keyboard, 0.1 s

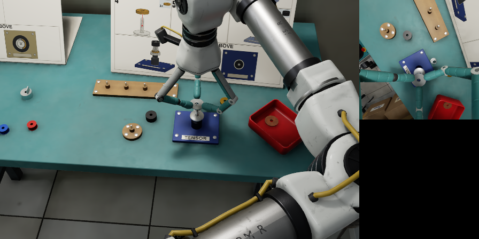R 29 684 564, 0 100 0, 89 0 46, 22, tips 0 -17 166, 16 8 167, -15 9 167. Base. Camera 1622, -1 78 62, 100 1 0

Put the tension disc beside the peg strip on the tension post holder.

> f1 e4 x15
